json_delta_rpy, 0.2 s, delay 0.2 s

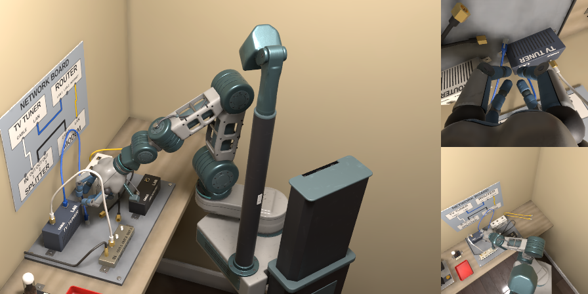R 336 463 121, 38 54 -75, 21 74 64, 22, tips 0 -21 158, 20 0 157, 0 20 157, -20 0 157. Base. Camera -910 912 1312, 64 -47 -61, -55 -83 7

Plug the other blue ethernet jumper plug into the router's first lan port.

{"arm": {"position": {"x": 4.9, "y": -9.8, "z": -13.6}, "rotation": {"roll": 2.9, "pitch": 3.7, "yaw": -1.5}}}
